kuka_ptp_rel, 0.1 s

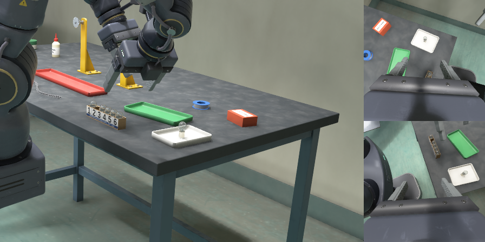R joints 40 2 13 122 27 58 66, 343 -233 167, 18 64 -75, 94 -32 -4, 90. L joints -33 42 -10 89 25 38 107, 507 -98 160, 15 -55 -82, -98 -18 -6, 86. Torso joints 494. Camera -438 -1006 433, 75 60 -30, 64 -76 7

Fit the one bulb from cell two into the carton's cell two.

R: PTP_REL {A1 -1.75, A2 0.90, A3 1.21, A4 0.36, A5 -3.07, A6 -1.56, A7 2.25}
R: GRIP(86.0)
L: PTP_REL {A1 -1.97, A2 4.33, A3 -0.96, A4 -6.15, A5 -1.39, A6 3.85, A7 2.65}
L: GRIP(82.0)
